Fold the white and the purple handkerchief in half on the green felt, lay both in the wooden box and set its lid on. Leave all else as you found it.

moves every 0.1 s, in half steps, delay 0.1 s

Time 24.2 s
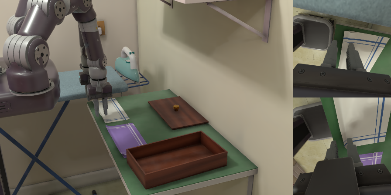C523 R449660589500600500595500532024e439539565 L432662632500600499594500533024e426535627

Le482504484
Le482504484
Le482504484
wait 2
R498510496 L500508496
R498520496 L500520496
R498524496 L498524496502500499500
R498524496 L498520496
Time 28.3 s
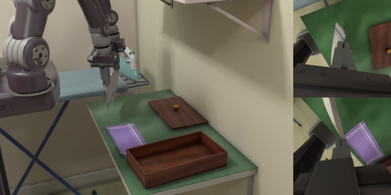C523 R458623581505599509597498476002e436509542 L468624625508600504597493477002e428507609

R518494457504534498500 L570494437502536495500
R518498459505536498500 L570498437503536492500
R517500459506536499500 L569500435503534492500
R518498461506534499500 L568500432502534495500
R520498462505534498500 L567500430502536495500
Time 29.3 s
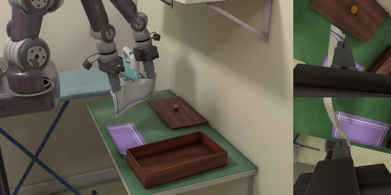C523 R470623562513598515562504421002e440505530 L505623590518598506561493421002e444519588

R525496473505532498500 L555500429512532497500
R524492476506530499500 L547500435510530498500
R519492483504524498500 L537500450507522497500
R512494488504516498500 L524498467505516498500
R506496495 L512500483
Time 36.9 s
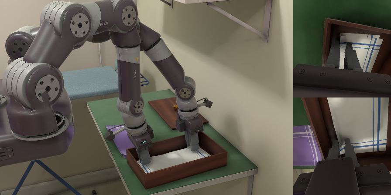C523 R495663504515597518540511409016e479539486 L537665523513599505539500408015e482556521

hold
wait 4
L499496498
hold
hold
hold
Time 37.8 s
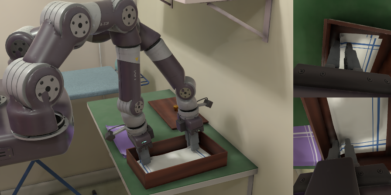C523 R495663504515597518540511409016e479539487 L537665523513599505539499408015e482556521

R499482498 L497482499
R500460496499500498500 L498460496
R500440496 L499440494
R498432495 L496430495
R490440498500494500500 L485436505498494501500
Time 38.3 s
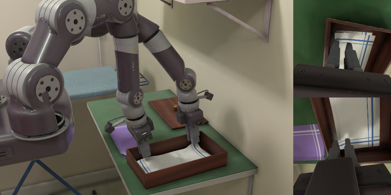C523 R495652503516597518540510409016e476529483 L537654522513599505539499408015e480546521

R481458502498488501500 L471454518498488501500
R470478507494480501500 L453474537496480502500
R459494512494472501503 L438486552495472502503
R452498515494468501500 L425492558493468503500
R453496517494466501500 L422494560490466502500
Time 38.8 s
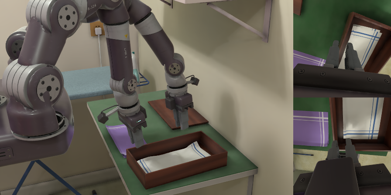C523 R487647505513598517558506419019e470523483 L524647532511599503558496418018e475533528

R455494516494466501500 L421494558493466503500
R456496515494466501500 L420496556497466503500
R461496516494466501500 L421496554499466503500
R464498517494466501500 L420498552499466503500
R466498518494468501500 L423498548500466504500
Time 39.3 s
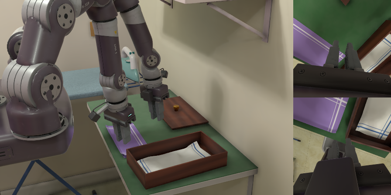C523 R476646510507599514581502442019e463522487 L502646547510600502580493441018e468525539

R468500517494468501503 L424500546498466505503
R473502517495466498500e480506509 L425502543497464503500e487494524
R476504515495466498500e483508510 L428504539499464503500e480490538
R480504514494466501500e490508516 L431504536499466503500e479494536
R484506514494466501500 L433504533500466504500e481496535
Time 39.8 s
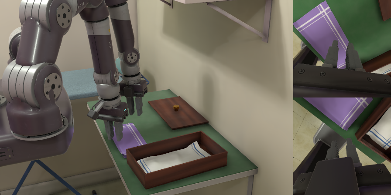C523 R470647514505599509595498470022e459524490 L482646558506600502595495470021e462522549

R489508514494466501500 L437508526498466505500e483500534
R495508513496466500500 L440508523497466503500e482504532
R499510512496466500500 L446508520499466503500
R501510511494466501503 L448510515499466503503
R505514511494466501500 L452512511499466503500
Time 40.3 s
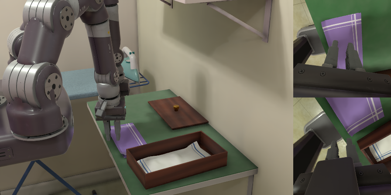C523 R468649518502600504600498502025e458527494 L467649564503600502600497502023e457522558

R511516510496466502500 L457514507499466503500
R515514509496468502500 L462514500499468503500
R514516507496472502500 L468516497499472503500
R512522503498478501500 L476526496499478503500
R509526500500486500500 L485534496499486503500
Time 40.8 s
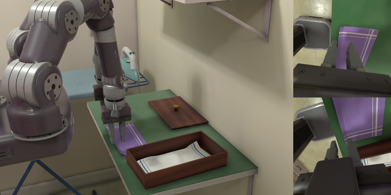C523 R472655521500600501596500530025e462533497 L457655565500600500595500530024e456527563

R504528498500494500500 L492534497500492500500
R499528498499498498500 L497532497
R499516498 L499520498
Le450508468
Le447500465
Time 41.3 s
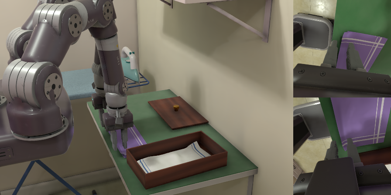C523 R473660522501600500595499533025e463538499 L457661565500600500594500533024e458534566

L498496496
Le424506444
Le447504465
Le424506444
R500498496 L501498497
Le426506444
Le424506444
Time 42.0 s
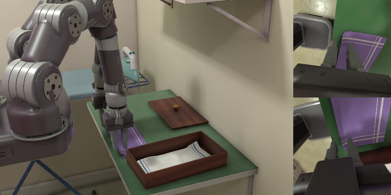C523 R473660521501600500595499532025e463538499 L457661565500600500594500533024e458534565

Le424506444
Le424506444
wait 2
R499510498501500502500 L498510496
R497520499 L498522496
R497524497 L498524496500502500500
R499520498 L498522496
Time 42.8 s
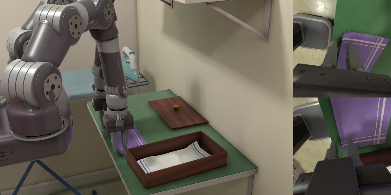C523 R473663521500600500595500532025e464542500 L457665565500600500594500533024e460538566

R499518498 L499518498500500500500
R499512498500500500492 L499514498500500500492
R502506499 L504506498
R506502499500500500492 L504504498501500502492
R509502500 L506504499
